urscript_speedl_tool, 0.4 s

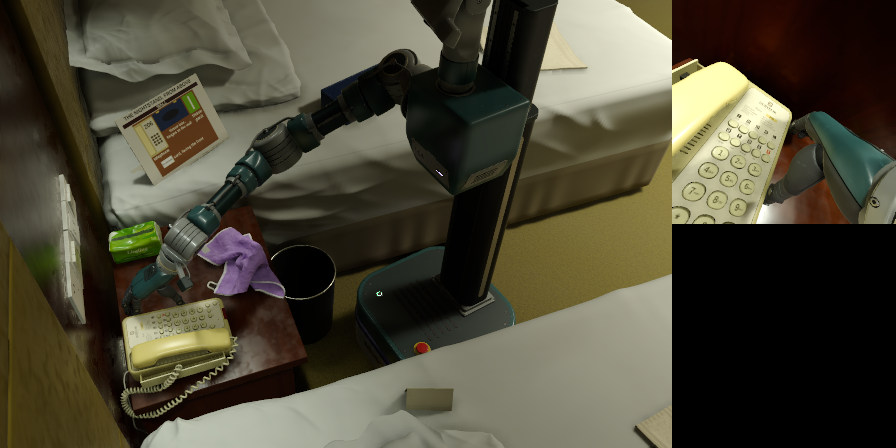R -422 1181 854, 1 100 -1, -96 0 -28, 96, tips 14 -10 123, 19 97 127, 4 104 125, -12 104 122, -28 103 103. Base. Camera 1212, 0 72 69, 100 1 0

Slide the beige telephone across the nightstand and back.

speedl(in_tool([0.102, -0.009, 0.003, 0.00, 0.00, 0.00]), a=5)
rq_move(6)
set_thumb([0.000, 0.000, 0.000])
set_index([0.005, 0.016, -0.004])
set_middle([0.000, 0.000, 0.000])
set_ring([0.000, 0.000, 0.000])
set_little([0.000, 0.000, 0.000])
set_base([0.000, 0.000, 0.005])
